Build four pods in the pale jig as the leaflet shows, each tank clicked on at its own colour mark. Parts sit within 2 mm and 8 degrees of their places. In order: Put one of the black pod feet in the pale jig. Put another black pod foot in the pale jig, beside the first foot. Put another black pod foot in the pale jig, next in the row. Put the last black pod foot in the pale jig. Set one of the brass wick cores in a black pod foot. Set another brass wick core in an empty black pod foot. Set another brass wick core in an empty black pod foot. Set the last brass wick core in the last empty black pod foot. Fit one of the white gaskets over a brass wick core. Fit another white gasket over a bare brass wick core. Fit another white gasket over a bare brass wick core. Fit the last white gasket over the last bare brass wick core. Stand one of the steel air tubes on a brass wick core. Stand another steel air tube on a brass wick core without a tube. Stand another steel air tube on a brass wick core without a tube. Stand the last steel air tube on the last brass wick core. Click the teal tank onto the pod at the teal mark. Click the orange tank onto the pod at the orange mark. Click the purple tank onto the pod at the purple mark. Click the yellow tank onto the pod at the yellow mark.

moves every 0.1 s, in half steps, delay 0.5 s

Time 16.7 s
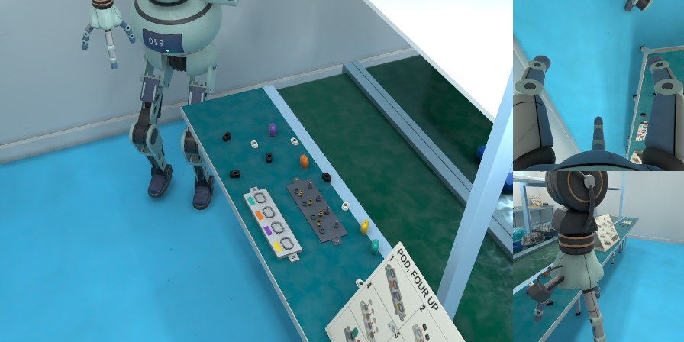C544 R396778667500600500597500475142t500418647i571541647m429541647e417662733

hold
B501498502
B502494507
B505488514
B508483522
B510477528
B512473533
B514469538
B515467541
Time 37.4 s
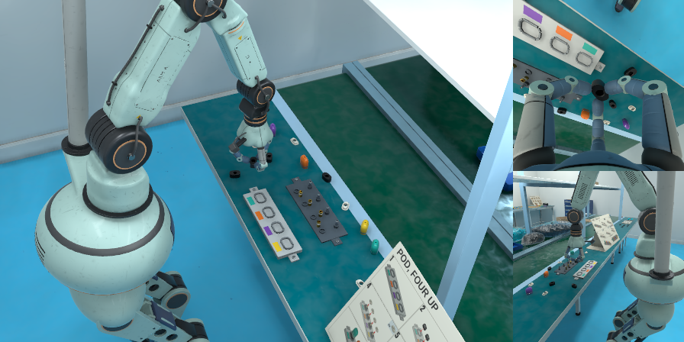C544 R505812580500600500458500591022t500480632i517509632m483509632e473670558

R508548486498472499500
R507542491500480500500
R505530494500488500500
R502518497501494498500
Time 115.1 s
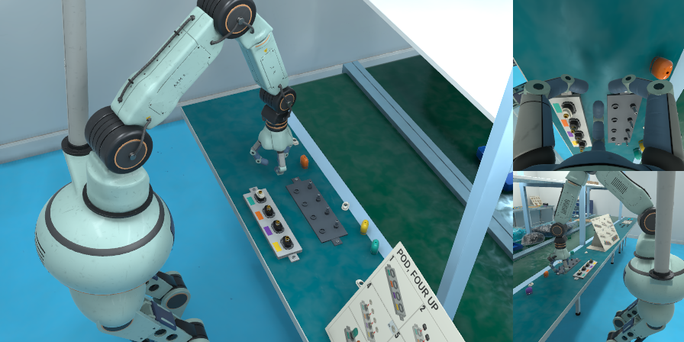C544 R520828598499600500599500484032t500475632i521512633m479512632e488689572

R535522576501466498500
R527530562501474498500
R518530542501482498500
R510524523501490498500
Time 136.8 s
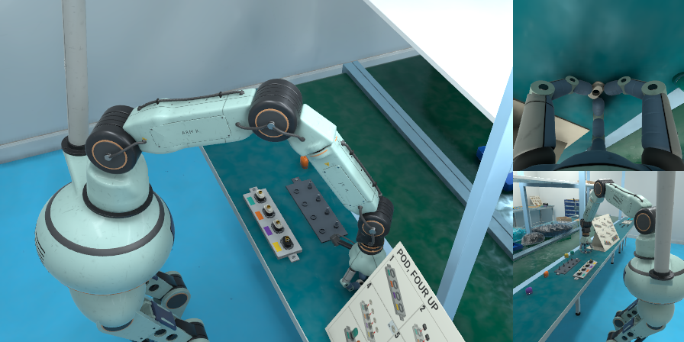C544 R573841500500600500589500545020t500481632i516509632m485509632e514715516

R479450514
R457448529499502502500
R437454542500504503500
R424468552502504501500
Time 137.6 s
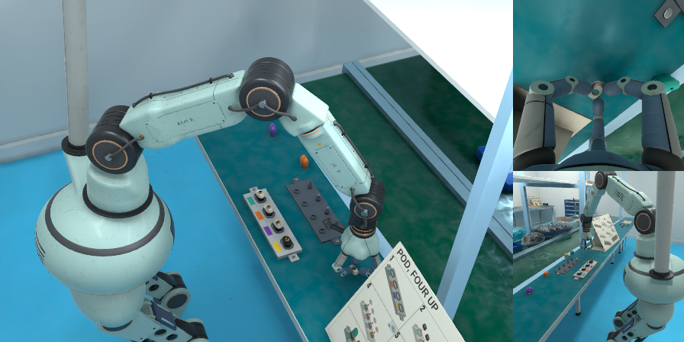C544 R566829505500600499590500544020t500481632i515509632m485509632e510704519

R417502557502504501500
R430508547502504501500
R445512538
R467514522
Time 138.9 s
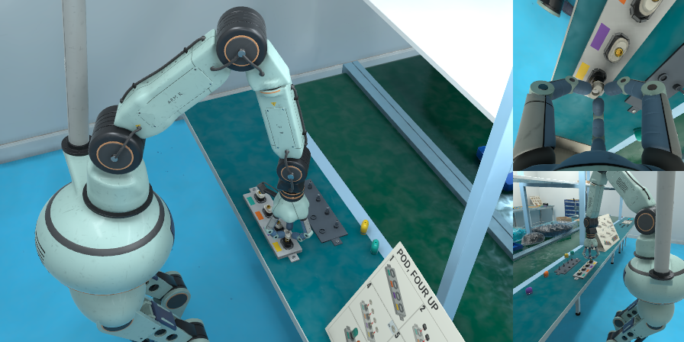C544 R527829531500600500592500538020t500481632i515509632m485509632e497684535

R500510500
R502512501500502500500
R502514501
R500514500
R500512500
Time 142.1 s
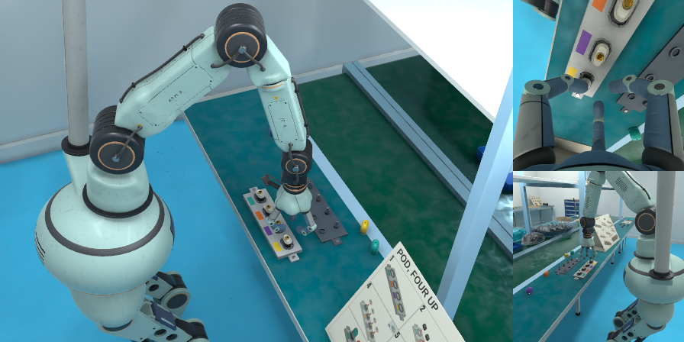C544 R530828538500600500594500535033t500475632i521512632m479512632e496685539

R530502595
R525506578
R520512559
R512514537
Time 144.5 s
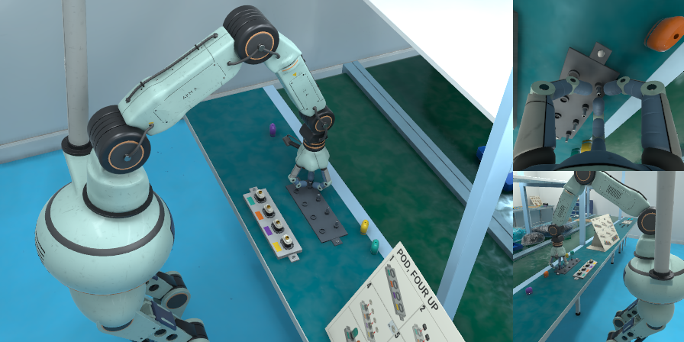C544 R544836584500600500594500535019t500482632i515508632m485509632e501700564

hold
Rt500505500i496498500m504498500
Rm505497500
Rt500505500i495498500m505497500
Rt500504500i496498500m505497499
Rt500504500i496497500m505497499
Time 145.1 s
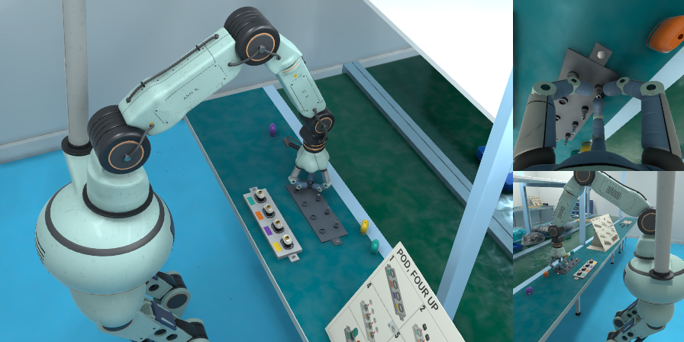C544 R544837584500600500594500535018t500483632i515508632m485508633e501701564

Rt500504500i496497500m505497500
Rt500500499i499499499m501499499
Rt500501498i498499497m502499497
Rm502499497
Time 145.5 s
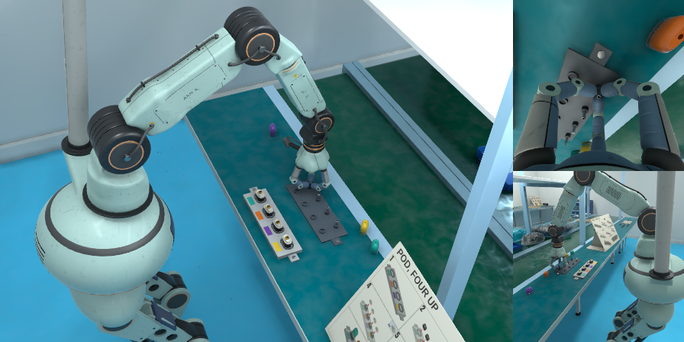C544 R544837584500600500594500535007t500488632i510506633m490506633e501701564

Rt500501499i498499498
Ri498499499
hold
hold
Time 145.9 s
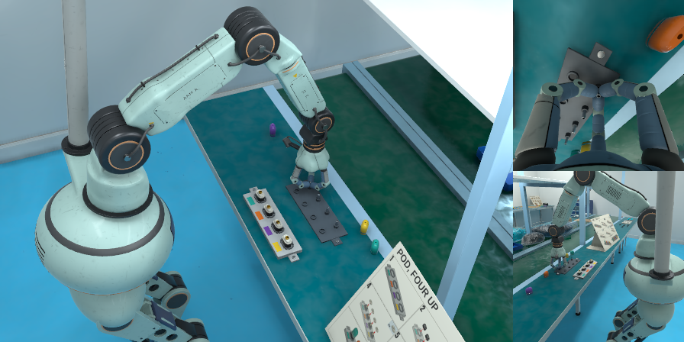C544 R545837584500600500594500535003t500490633i509505633m492504633e501701564

R500488500
R500476500
R494464498
R488456496
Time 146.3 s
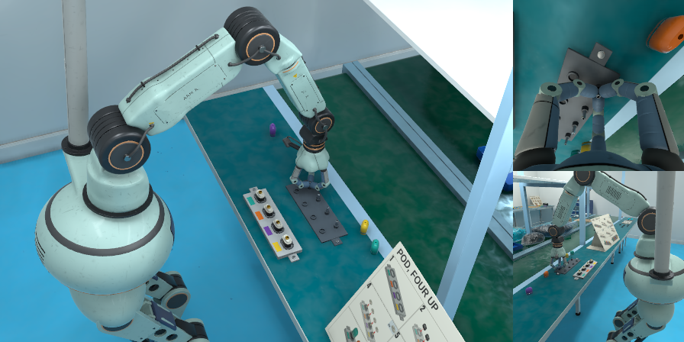C544 R544837584500600500594500535003t500490632i509505632m492504632e501701564

R470456489
R450462483
R426476475
R409490470
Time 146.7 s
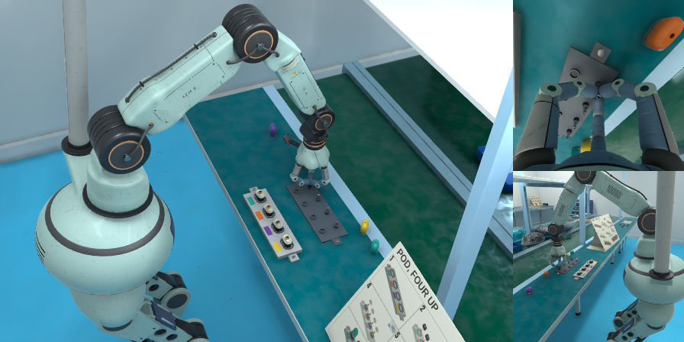C544 R544834584500600500594500535003t500490632i509505632m492504632e500699564

R402498466
R406502467
R420506473
R438510479
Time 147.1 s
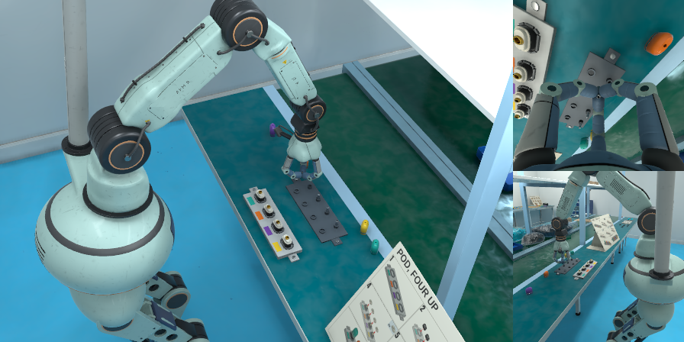C544 R536825582500600500594499535003t500490632i509505632m492504632e494690561

R464510487
R482508494
R494506498
hold
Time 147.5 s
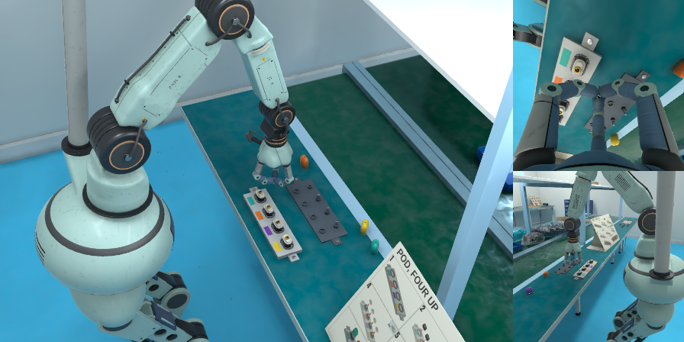C544 R516824575501600500594499535003t500490632i509505632m492504632e487681559

R500500500
hold
R500500500
R500502500
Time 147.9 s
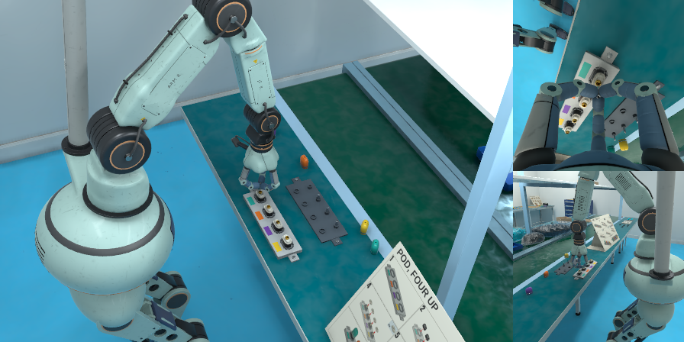C544 R509826572500600500594500535003t500490632i509505632m492504632e486680559

R501504498m501499499
R501508498
R500512500
R500514500
R500514500
R500512500
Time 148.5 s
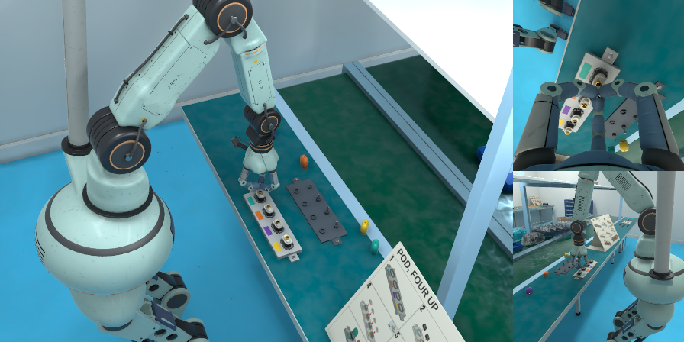C544 R509827572500600500594500535003t500490632i509505632m492504632e486681560

R500508500
hold
R498502499
hold
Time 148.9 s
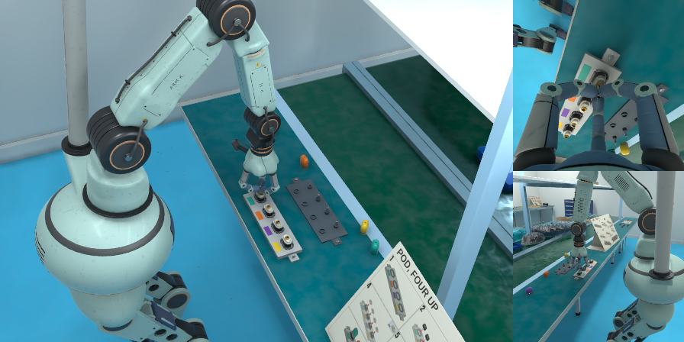C544 R509829572500600500594500535003t500490632i509505632m492504632e488682560

hold
hold
Ri499500500m501500500
Rt500499500i501501500m499501500
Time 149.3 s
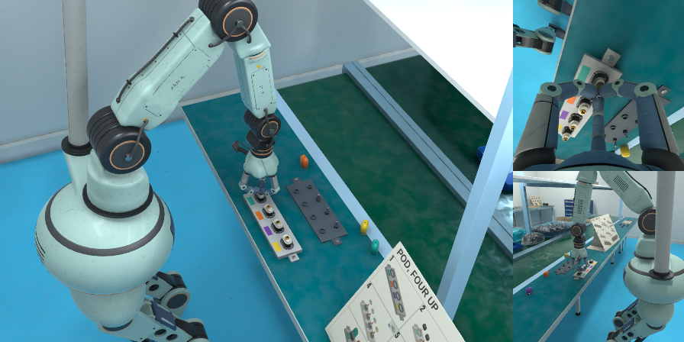C544 R509831572500600500594500535003t500490632i509505632m492504632e489684561

Rt500496500i503502500m497502500
Rt500494500i505502500m495502500
Rt500495500i505503500m494503500
hold
hold
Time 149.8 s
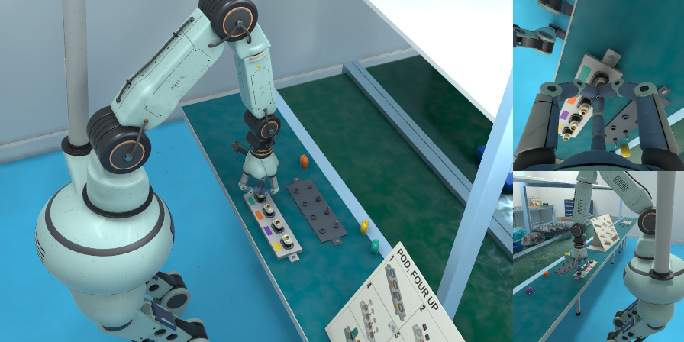C544 R509831572500600500594500535003t500490632i509505632m492504632e489684561

R500498500t500499501
R500490500
R500482500
R500474500
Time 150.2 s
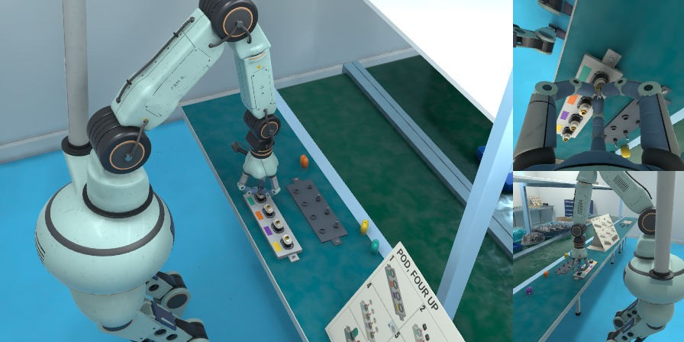C544 R509831572500600500594500535013t500485632i513507632m488506632e489684561

R503470500
R512478501
R524488501
R548496500
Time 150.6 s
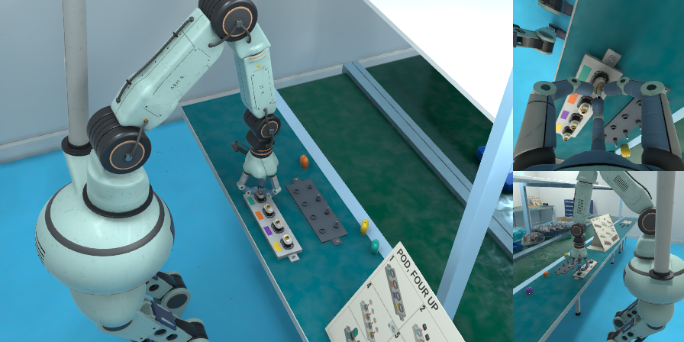C544 R509830572500600500594500535017t500483633i515509632m485508632e488683561

R571498500
R590500499
R601502501
R601508501
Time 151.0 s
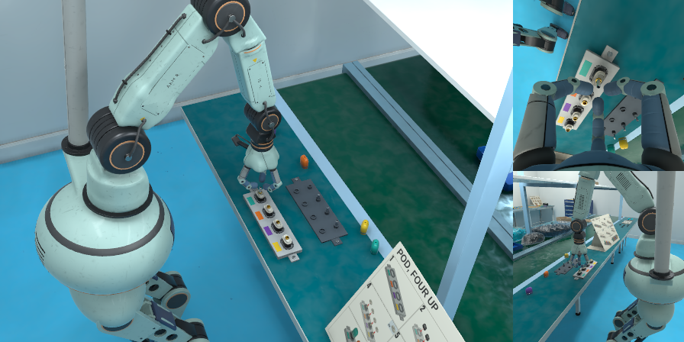C544 R510825572500600500594500535018t500483633i515509632m485508632e485679559

R597514500
R582520499
R563526501
R538524500
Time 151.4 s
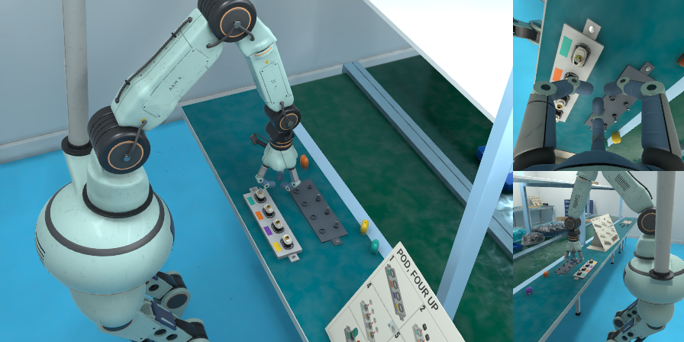C544 R524824572500600500594500535018t500483633i515509632m485508632e490683557

R518518499
hold
hold
R499500502
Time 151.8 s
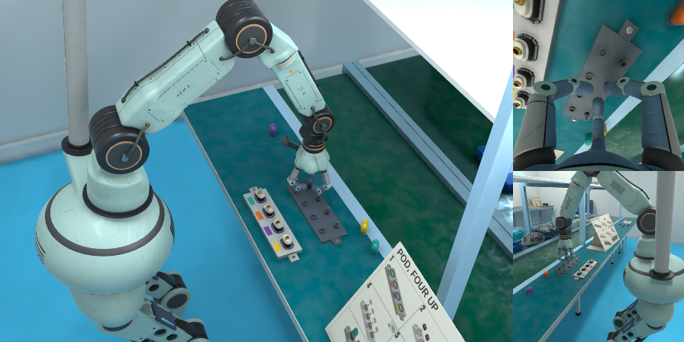C544 R544827572499600500594501535018t500483633i515509632m485508632e498692556

hold
hold
hold
hold
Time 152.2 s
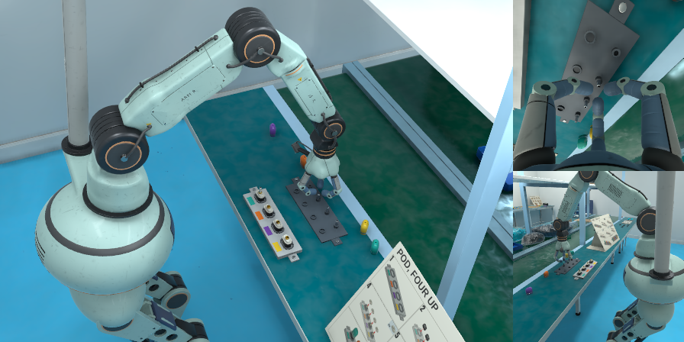C544 R550831572500600500594500535018t500483633i515509632m485508632e502697556

R500504500
R500510500
R500516500
R500522500
R500522500
R500518500
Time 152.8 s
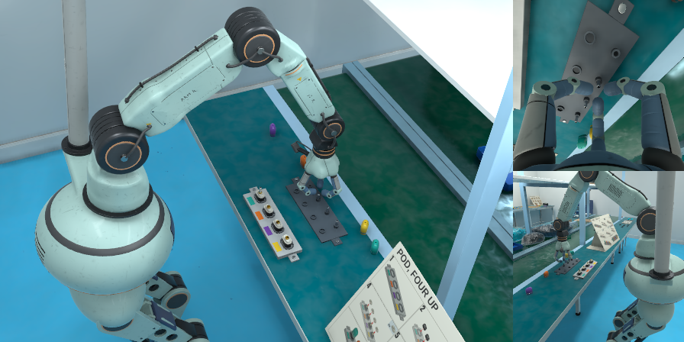C544 R550831572500600500594500535018t500483633i515509632m485508632e502697556

R500514500
R500508500
hold
hold
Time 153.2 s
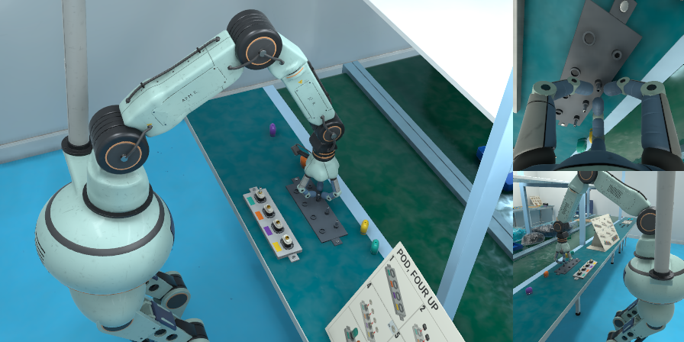C544 R550834572500600500594500535018t500483633i515509632m485508632e503699557

Rt500506500i496498501m504498501
hold
Rt500505500i496497500m504498500
Rt500505500i495497500m505498500
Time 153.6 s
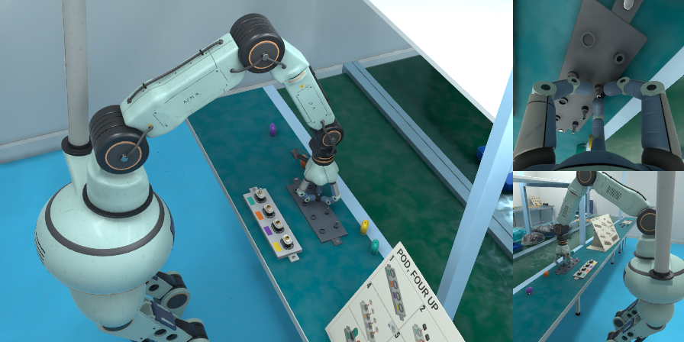C544 R550837572500600500594500535018t500483633i515509632m485508632e504701557

Rt500505500i495497500m505498500
Rt500505500i495497500m505497500
Rt500501499i498499498m502499498
Rt500501498i497498497m502498497
hold
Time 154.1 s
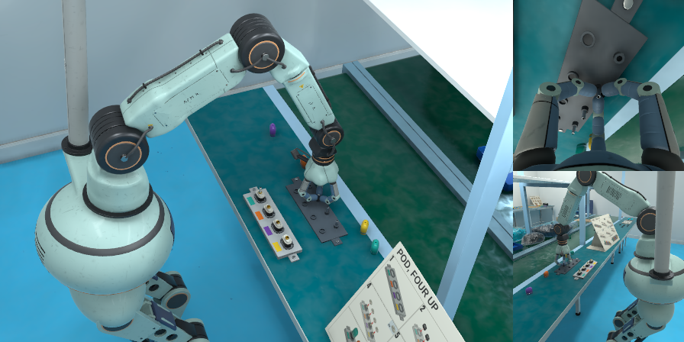C544 R550837572500600500594500535009t500489633i511507633m489506633e504701557

Rm502499498
Ri498499498
hold
hold
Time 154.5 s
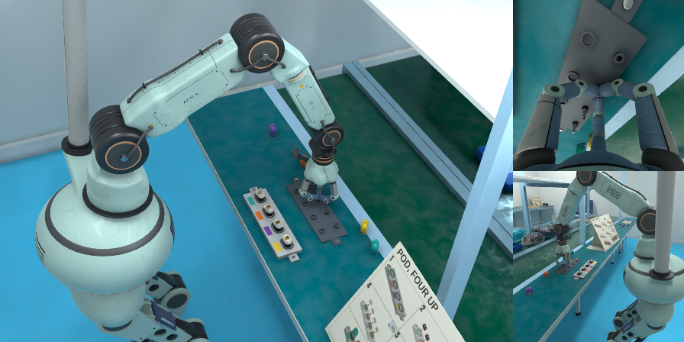C544 R550837572500600500594500535002t500492634i508505634m492505634e504701557

R500490500
R500476500
R494462498
R488454496
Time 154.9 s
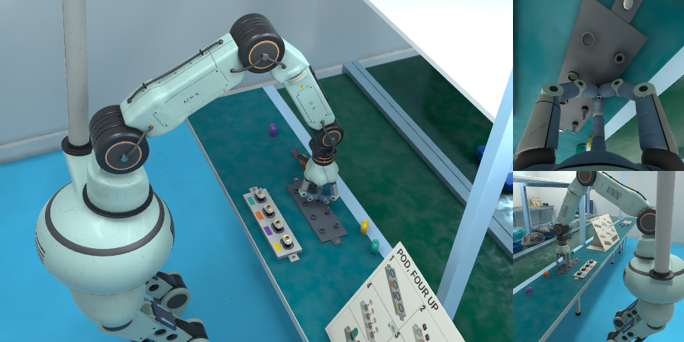C544 R550837572500600500594500535003t500491633i508505633m491505633e504701557

R470456489
R449464480
R427478470
R412492464
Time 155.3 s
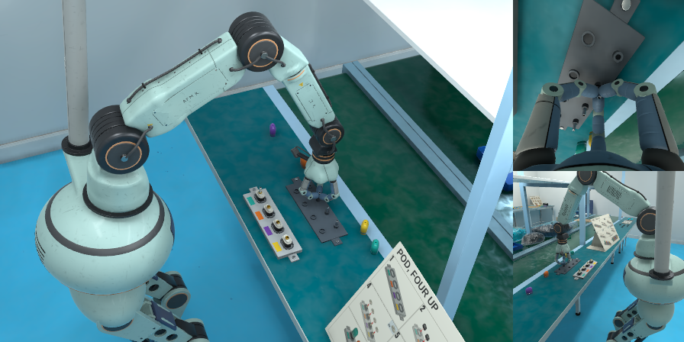C544 R550835572500600500594500535003t500491633i508505633m491505633e503699557

R404500463
R406502464
R421504468
R440508476
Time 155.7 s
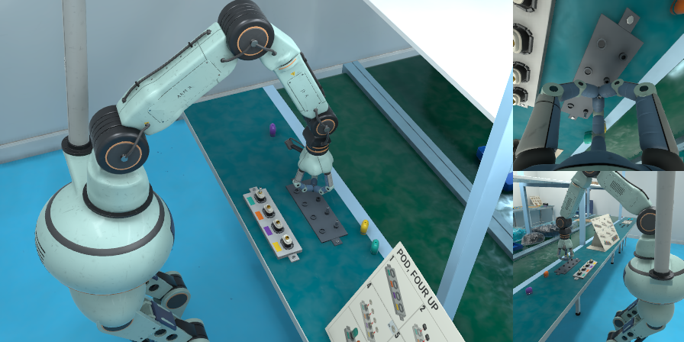C544 R543826570500600500594500535003t500491633i508505633m491505633e497690555

R466510486
R483510492
R492506497499500502500
hold
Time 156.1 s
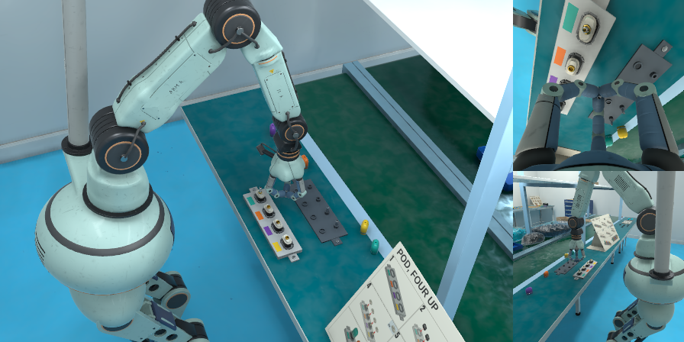C544 R524825562501600500594499535003t500491633i508505633m491505633e491682552

hold
hold
R502502501
R503504500
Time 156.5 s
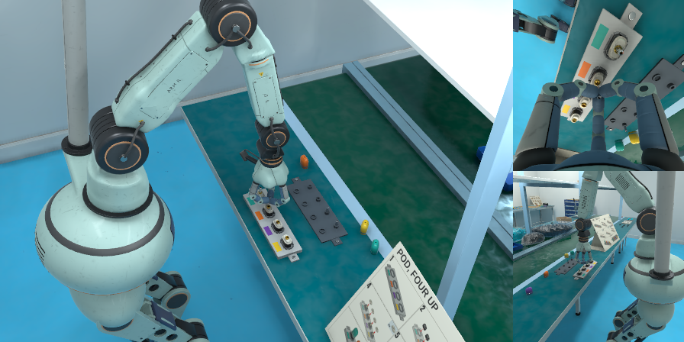C544 R515827558500600500594500535003t500491633i508505633m491505633e490681551

R501508498
R498512499
R500514500
R500514500
R500510500
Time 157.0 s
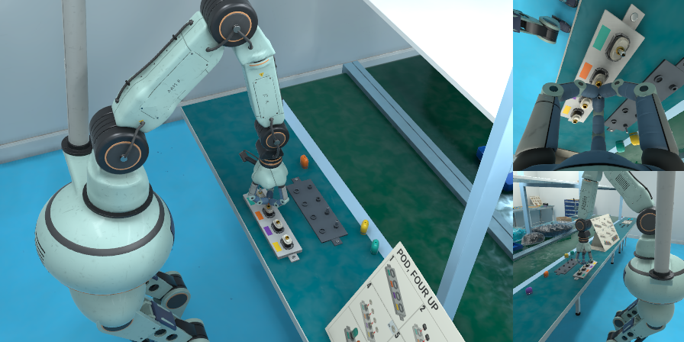C544 R514827558500600500594500535003t500491633i508505633m491505633e490681551

R500508500
hold
hold
hold
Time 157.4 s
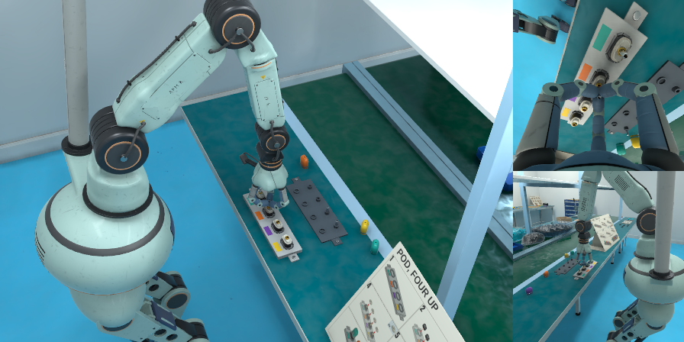C544 R515829558500600500594500535003t500491633i508505633m491505633e492683552

hold
Ri499500499m501499499
Rt500499500i499500500m501500500
Rt500498500i502501500m498501500
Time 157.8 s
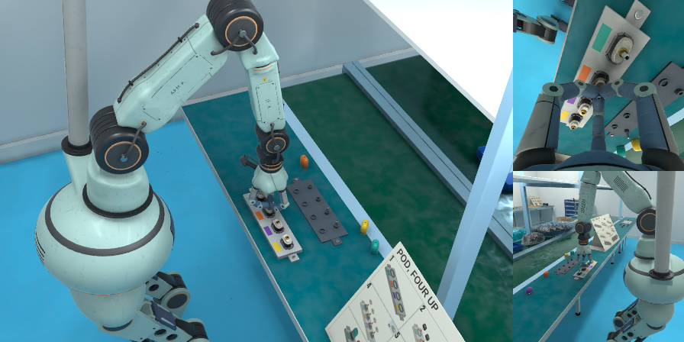C544 R515831558500600500594500535002t500492632i508505632m491505632e493684552

Rt500496500i504502500m496502500
Rt500492500i507504500m493504500
Ri505503500m495503500
Rt500496500
hold
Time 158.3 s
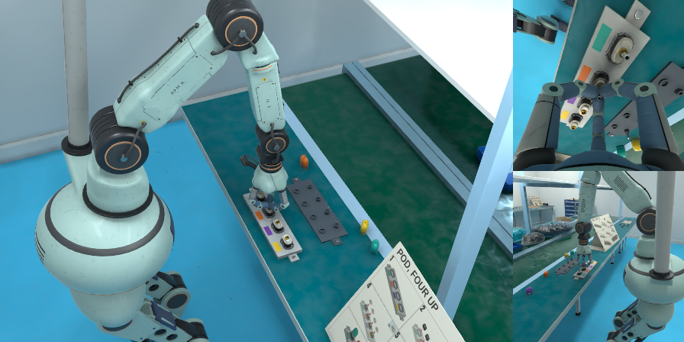C544 R515831558500600500594500535003t500491633i509505632m491505632e493684552

R500496500
R500486500
R500476500
R500470500
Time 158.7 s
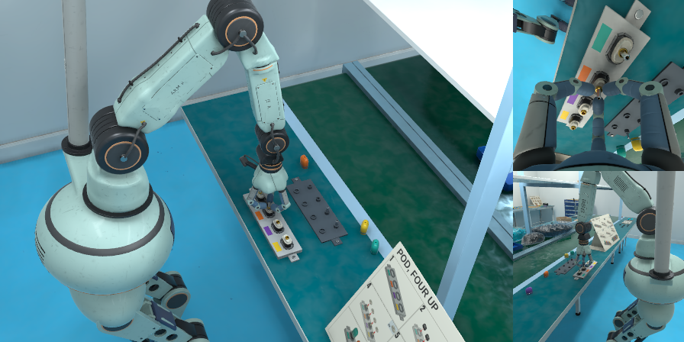C544 R515831558500600500594500535016t500484633i514508632m486508632e493684552

R504472501
R516482500
R534494502
R559498503
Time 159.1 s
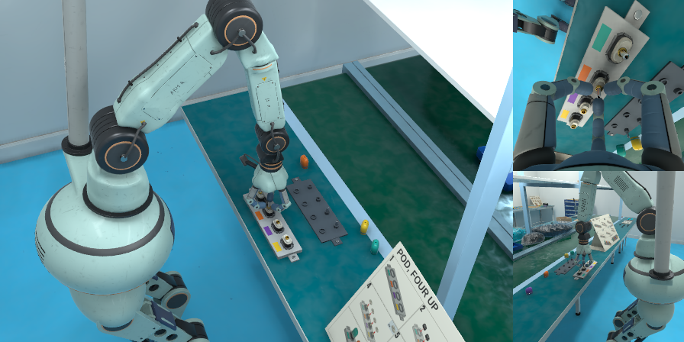C544 R515830558500600500594500535019t500483633i515509633m485509632e492683552

R579500503
R594500503
R602504504
R604510503
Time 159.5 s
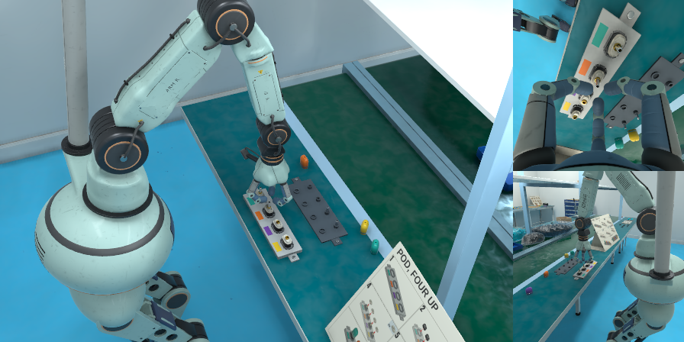C544 R516824558500600500594500535019t500483633i515509633m485509632e488679551

R592518503
R572526503
R550526501
R527520501
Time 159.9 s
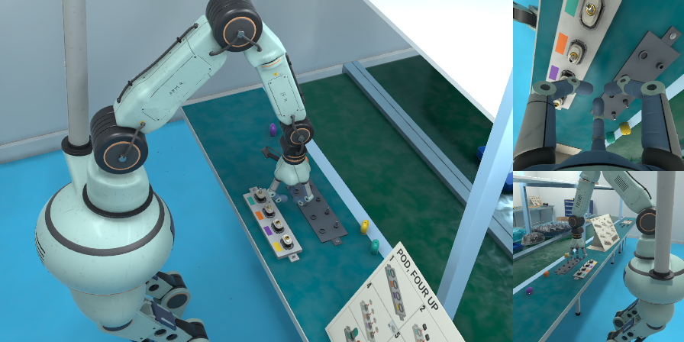C544 R532824559499600500594501535019t500483633i515509633m485509632e493684550

R510514500
hold
hold
hold
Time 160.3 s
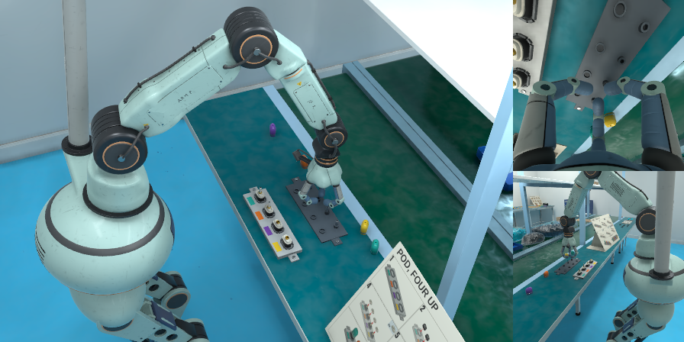C544 R551828559499600500594501535019t500483633i515509633m485509632e502694549

hold
R499502502
R499510502
R500516500
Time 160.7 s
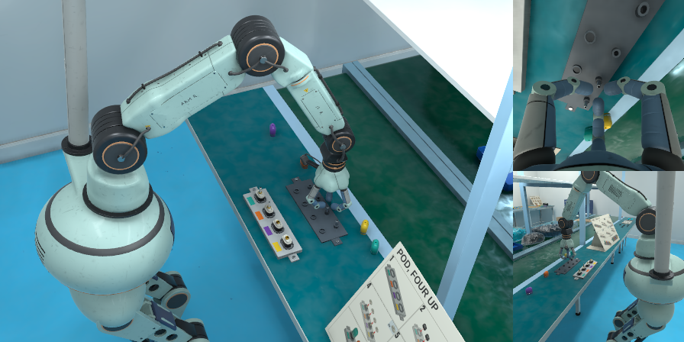C544 R555831559499600500594501535019t500483633i515509633m485509632e505698550

R502520501
R502522501
R500520500
R500514500
R500506500
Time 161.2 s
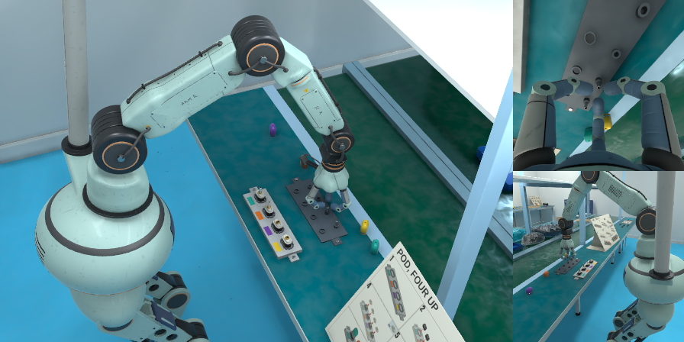C544 R555832559500600500594500535019t500483633i515509633m485509632e505698550

hold
hold
Rt500505500i496498500m504498500
hold
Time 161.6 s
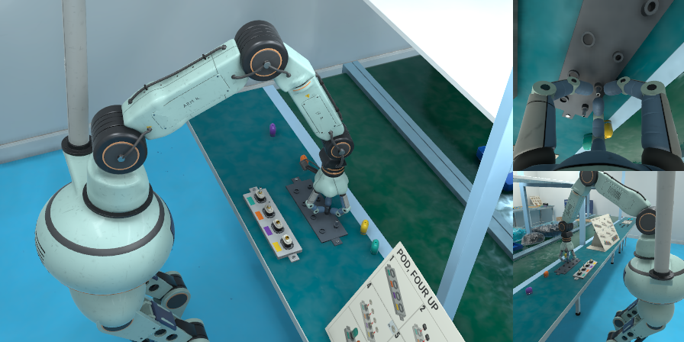C544 R555836559500600500594501535019t500483633i515509633m485509632e507701550

Rt500505500i496498500m504498500
Rt500504500i496497500m504498500
Rt500504500i496497500m504498500
Rt500505500i496497500m504497500
Rt500505500i495498500m504497500
